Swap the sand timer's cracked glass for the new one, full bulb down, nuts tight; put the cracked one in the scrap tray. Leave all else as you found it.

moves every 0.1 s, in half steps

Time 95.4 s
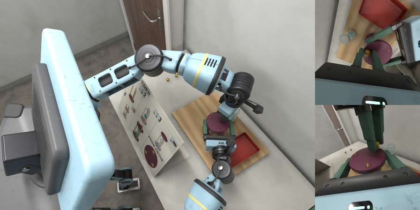C560 R547687331508514599600500491095e488684221 L554683332500600500421500438026e482622360

L500500500498616499500
L500498500498618499500
L500500500500616500500
L500500500500616500500
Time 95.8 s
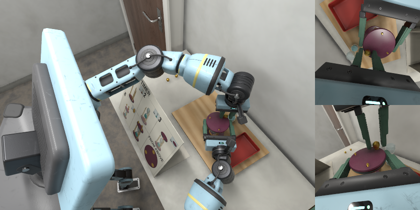C560 R547687331508514599600500491095e488684221 L554682332500600500403500522026e482624361

L500500500500618500500
L499500502499618502500e502500496
L500500500499616502500
L501498498498618499500
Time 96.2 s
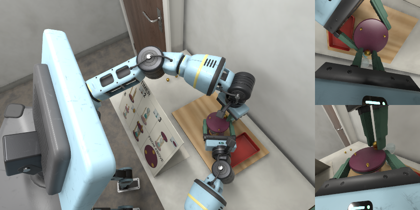C560 R547687331508514599600500491095e488685221 L554682332499600500456500590026e483626361

L500500500498618499500
L501500503500618500500
L500500500500616500500
L500500500498616499500
